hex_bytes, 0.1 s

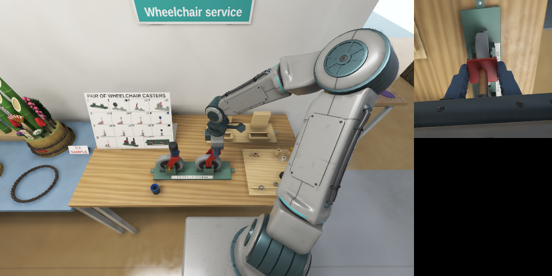R 38 619 440, 0 100 0, 1 0 -100, 40. Base. Head 0 51. Camera 799, 0 78 63, 100 0 0

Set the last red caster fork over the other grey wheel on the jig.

7FF80086B800800800BA0800800800800800
